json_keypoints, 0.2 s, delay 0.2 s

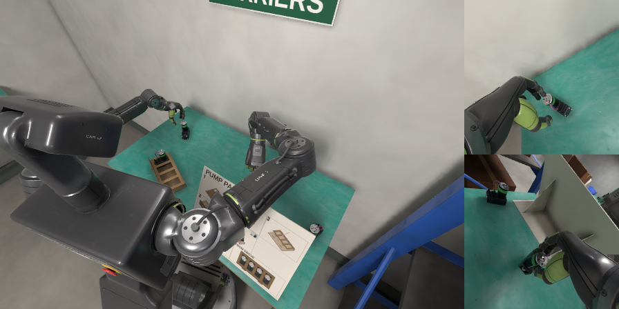R 448 -250 932, 0 1 -100, -98 -18 0, 26, tips 15 26 124, 24 67 126, 6 66 125, -10 42 56, -22 41 51. L 652 248 933, -2 0 -100, -99 15 2, 44, tips 15 -17 124, 24 -76 126, 7 -76 125, -10 -40 66, -21 -39 60. Base. Camera -79 -357 1675, 60 25 -76, 33 -94 -5
{"right": {"points": [447.6, -251.6, 1052.4, 470.1, -246.3, 932.5, 425.2, -254.5, 932.4], "thumb": [15.1, 26.1, 123.8], "index": [23.9, 67.2, 125.7], "middle": [5.6, 66.2, 125.0], "ring": [-10.0, 42.3, 56.1], "little": [-21.7, 41.4, 51.0]}, "left": {"points": [653.6, 248.3, 1053.0, 620.0, 252.8, 933.5, 683.1, 243.1, 932.5], "thumb": [14.9, -17.2, 124.3], "index": [24.1, -76.0, 125.6], "middle": [6.7, -76.0, 125.3], "ring": [-9.8, -40.0, 66.0], "little": [-21.0, -39.3, 59.7]}, "base": [0.0, 0.0, 0.000]}

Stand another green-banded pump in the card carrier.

{"right": {"points": [468.1, -155.3, 1072.0, 484.2, -153.2, 952.1, 453.5, -152.3, 951.9], "thumb": [17.9, 49.2, 116.0], "index": [21.9, 53.8, 121.5], "middle": [5.4, 55.4, 120.9], "ring": [-10.5, 41.8, 56.7], "little": [-20.9, 40.6, 51.7]}, "left": {"points": [683.2, 248.6, 1040.8, 651.5, 253.1, 920.8, 714.6, 243.4, 920.8], "thumb": [15.0, -17.1, 124.4], "index": [24.0, -76.1, 125.6], "middle": [6.7, -76.1, 125.3], "ring": [-9.9, -40.1, 65.7], "little": [-20.6, -39.3, 59.7]}}
